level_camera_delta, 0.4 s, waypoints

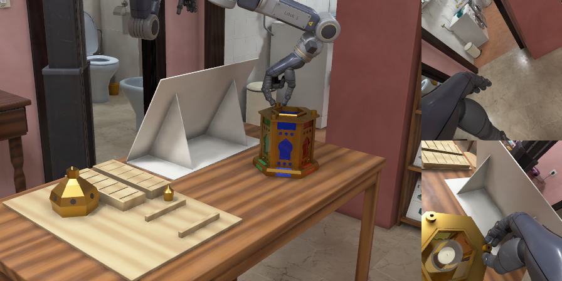R 194 377 1431, 0 100 0, -97 0 25, 18, tips 15 31 125, 24 63 126, 6 63 126, -10 40 66, -21 39 60. L -96 199 2168, 0 100 0, -48 0 -88, 96, tips 15 12 123, 21 -106 124, 4 -106 125, -13 -107 122, -28 -104 102. Base. Camera 553, 0 33 94, 100 -1 0

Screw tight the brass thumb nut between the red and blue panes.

R500501500500500500482t500506500i500493500m501490499r500500500l500500500 L500500500 B500500500
